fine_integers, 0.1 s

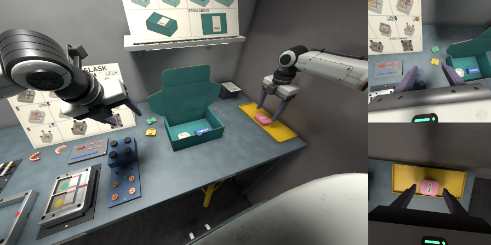R 431 -594 866, -1 -14 -99, -100 8 0, 89. L 516 34 975, 48 -21 -85, -5 -98 21, 80. Base. Head -22 44. Camera 146 -31 1254, 67 -27 -69, -38 -93 0
43106,-59421,86590,20522,-22341,1414,8926,51630,3382,97467,28318,23,7382,7964,0,0,0,-3892,7663

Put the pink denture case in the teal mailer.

43066,-59514,83789,20534,-22345,1421,8926,51638,3373,97469,28340,32,7373,7964,-6,-1,-1,-3888,7658
